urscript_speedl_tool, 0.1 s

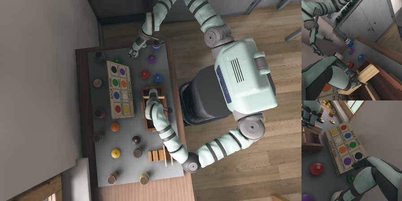R -65 938 398, 0 100 0, -81 0 -58, 81, tips 13 -10 103, 18 89 104, 3 90 105. L 15 990 164, 0 100 0, 13 0 -99, 2, tips 13 -30 105, 18 -43 106, 4 -45 105. Base. Camera 1105, 0 99 14, 100 0 0

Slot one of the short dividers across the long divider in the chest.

speedl(in_tool([0.000, 0.000, 0.000, 0.00, 0.00, 0.00]), a=5) # right
rq_move(0) # right
set_thumb([0.000, 0.000, 0.000]) # right
set_index([0.000, 0.000, 0.000]) # right
set_middle([0.000, 0.000, 0.000]) # right
speedl(in_tool([-0.003, -0.005, 0.007, 0.00, 0.01, -0.26]), a=5) # left
rq_move(255) # left
set_thumb([0.000, 0.000, 0.000]) # left
set_index([0.000, 0.000, 0.000]) # left
set_middle([0.000, 0.000, 0.000]) # left
set_base([0.000, 0.000, 0.00])
